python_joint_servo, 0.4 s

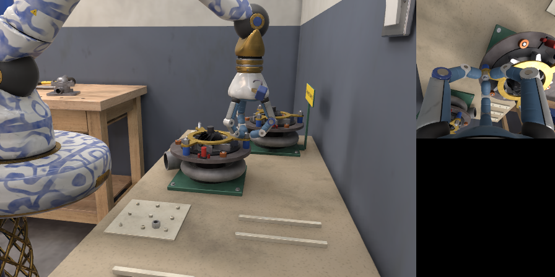R joints -7 34 13 92 -9 55 -147, 540 143 113, 0 0 -100, -98 18 0, 18, tips 0 -17 133, 15 9 133, -14 9 132. Torso joints 521. Base. Camera 580 -574 317, -17 94 -28, 98 18 1
arm.servo_j([-0.130, 0.597, 0.221, 1.600, -0.149, 0.965, -2.565])
arm.gripper.move(0.018)
arm.move_thumb(0.000, -0.017, 0.133)
arm.move_index(0.015, 0.009, 0.133)
arm.move_middle(-0.014, 0.009, 0.132)
torso.move(0.521)
base.move(0.000, 0.000, 0.000)

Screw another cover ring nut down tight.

arm.servo_j([-0.149, 0.594, 0.194, 1.604, -0.130, 0.961, -2.454])
arm.gripper.move(0.005)
arm.move_thumb(0.000, -0.009, 0.133)
arm.move_index(0.009, 0.005, 0.133)
arm.move_middle(-0.009, 0.005, 0.132)
